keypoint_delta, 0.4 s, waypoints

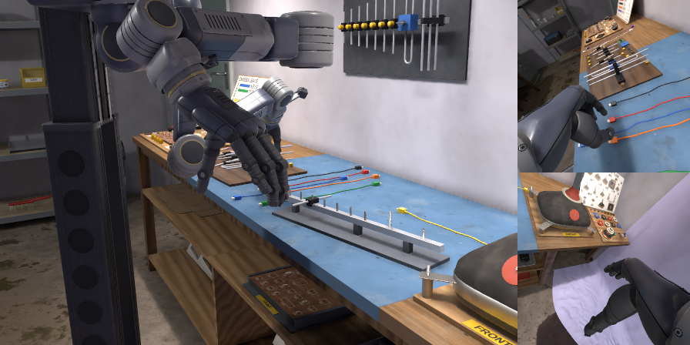R -32 188 660, 0 100 1, 91 1 -42, 96, tips 15 -12 123, 21 106 124, 4 106 125, -13 107 122, -28 104 102. L 31 322 1511, 18 97 18, 56 5 -83, 13, tips 15 -27 124, 16 -67 126, 6 -43 74, -10 -40 66, -22 -39 59. Base. Camera 452, -1 24 97, 100 4 0

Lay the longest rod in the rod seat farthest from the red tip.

R500500501500499500500499500 L451499647498501489494501498t500500500i500500500m500500500r500500500l501500500
